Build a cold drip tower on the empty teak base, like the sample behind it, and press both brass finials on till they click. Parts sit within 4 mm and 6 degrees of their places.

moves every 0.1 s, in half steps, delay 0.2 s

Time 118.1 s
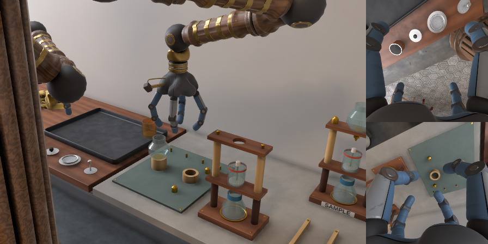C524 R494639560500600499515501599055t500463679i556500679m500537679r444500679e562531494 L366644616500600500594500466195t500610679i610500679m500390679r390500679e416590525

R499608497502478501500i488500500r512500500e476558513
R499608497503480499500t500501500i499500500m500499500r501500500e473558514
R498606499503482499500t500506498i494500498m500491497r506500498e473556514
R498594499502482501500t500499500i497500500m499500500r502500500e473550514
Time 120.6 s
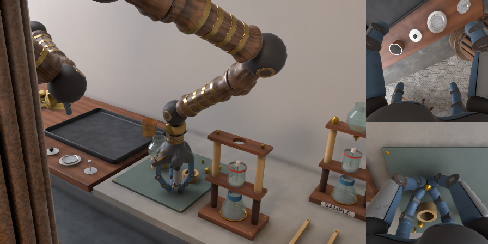C524 R493695560500600500484500599016t500483677i517499677m501518677r481500678e548559500 L366644615500600500594500466195t500610679i610500679m500390679r390500679e416590526

R498480499
R498462499
R498442499e517462506
R498422499
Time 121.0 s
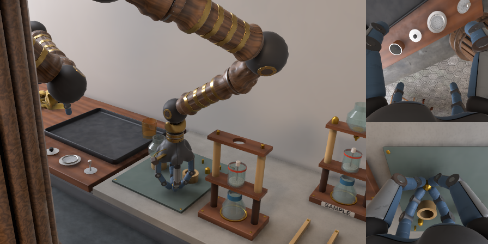C524 R493691560500600500484500599016t500483677i517500677m500519677r481500678e550557499 L366644615500600500594500466195t500610679i610500679m500390679r390500679e416590526

R496404498
R496394498e526436501
R498390499e525430503
R498390499e522434500
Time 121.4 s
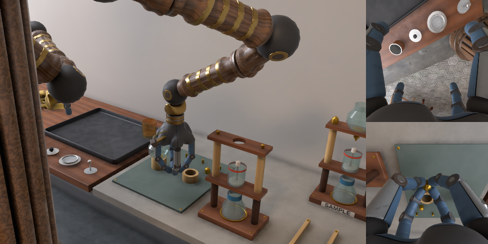C524 R493674560500600501484499599016t500483677i517500677m500519677r481500678e554548499 L366644615500600500594500466195t500610679i610500679m500390679r390500679e416590526

R499390497e521432497
R503390495e520426494
R512392488
R526396479
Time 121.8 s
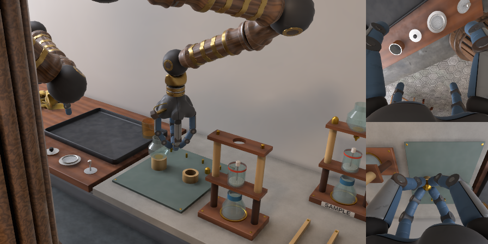C524 R493650560500600501484499599016t500483677i517500677m500519677r481500678e560533497 L366644615500600500594500466195t500610679i610500679m500390679r390500679e416590526

R541408469
R556420458e527430433
R568434450e526430422
R578450444e521442410
